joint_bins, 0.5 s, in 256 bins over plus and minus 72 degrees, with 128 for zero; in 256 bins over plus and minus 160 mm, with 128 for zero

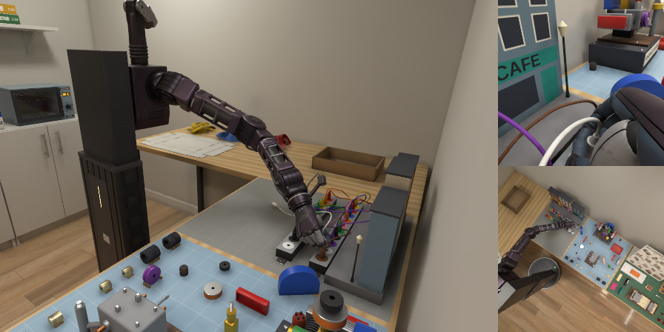R joints 48 55 132 55 -64 -17 42, 29 -809 42, 23 -63 -74, -92 -38 4, 0, tips 17 36 88, 16 44 90, 5 38 52, -9 36 47, -18 35 43. Torso joints 662. Base. Camera -612 -1045 490, 74 58 -35, 63 -78 3

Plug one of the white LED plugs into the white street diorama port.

132 129 124 130 124 125 128 0 130 136 121 130 120 121 128 128 128 128 128 128 128 128 128 128 128 128 128
